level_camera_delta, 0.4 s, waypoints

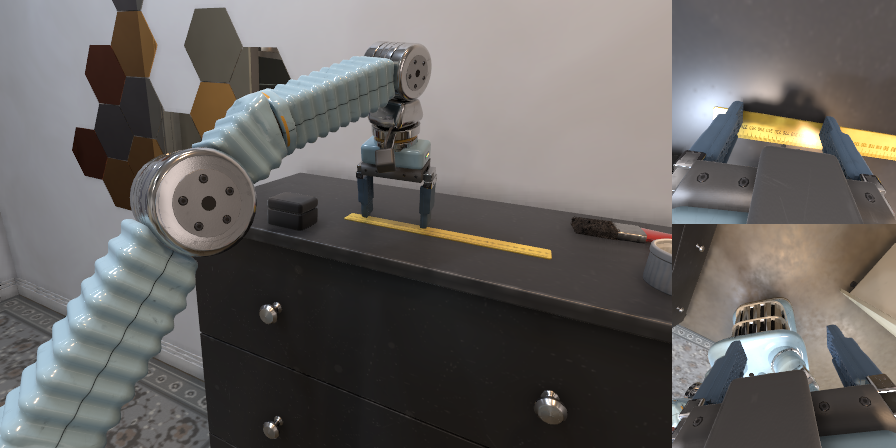R 203 116 -81, 0 100 0, 31 0 -95, 94. L 106 188 606, 12 97 23, 89 0 -45, 90. Camera 1066, 1 33 94, 100 -4 0

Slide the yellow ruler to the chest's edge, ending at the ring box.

R500500500 L487503476500500500500
